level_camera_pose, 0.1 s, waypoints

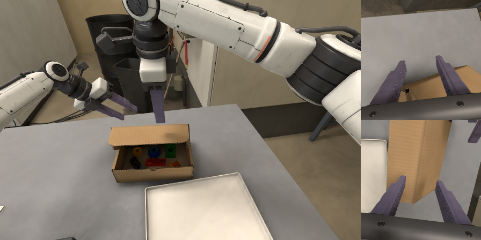R -55 279 380, 0 99 17, -8 -17 98, 60. L -203 401 523, 54 76 36, 82 -56 -4, 60. Base. Head -10 40. Camera 533, 0 64 77, 100 0 0
R486570345500599517492483598060 L449600381554576536582444496060 B500500500 E500500

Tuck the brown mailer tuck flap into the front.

R486570345499599517493483598060 L458605384554576537582444497060 E505495
